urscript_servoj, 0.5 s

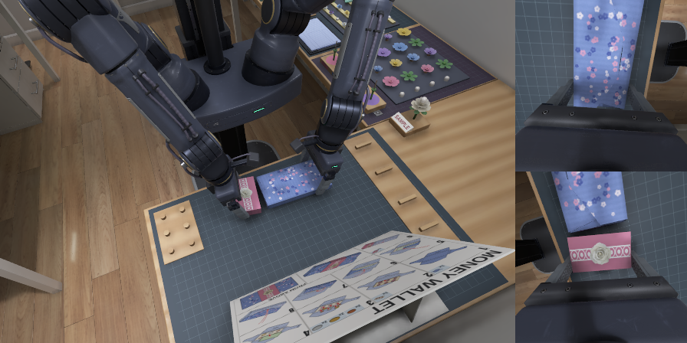R joints -9 45 -3 116 -11 17 -62, 413 -91 22, 5 26 -97, 98 -18 0, 101. L joints 1 46 7 109 -28 30 -64, 431 110 25, -2 -21 -98, -100 6 0, 96. Torso joints 524. Base. Camera 799 -152 694, -54 16 -82, 38 92 -7
servoj([-0.1527, 0.7778, -0.0528, 2.0257, -0.2004, 0.3011, -1.0899]) # right
rq_move(22) # right
servoj([0.0131, 0.7954, 0.1270, 1.9102, -0.4849, 0.5152, -1.1178]) # left
rq_move(34) # left
set_torso([0.524])
set_base([0.000, 0.000, 0.0000])

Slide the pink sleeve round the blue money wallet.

servoj([-0.1763, 0.7993, -0.0443, 1.9930, -0.2028, 0.3236, -1.0844]) # right
rq_move(26) # right
servoj([0.0155, 0.7947, 0.1290, 1.9104, -0.4834, 0.5153, -1.1200]) # left
rq_move(46) # left
set_base([0.000, 0.000, 0.0002])
